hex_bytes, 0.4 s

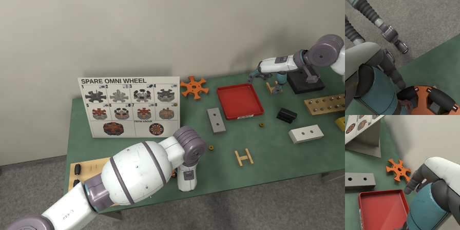R 357 696 549, -1 100 1, -87 -1 49, 56, tips 22 6 153, 21 110 154, 9 54 92. L 10 826 218, -9 92 39, -18 -40 90, 14, tips 22 -34 153, 24 -81 155, 9 -55 79. Base. Camera 1687, -3 86 51, 100 3 0

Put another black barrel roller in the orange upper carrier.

800800800800800800882800800800800800800800800800A558E85E48C380E522D608078307FC7FC7C880180081D87F800800800
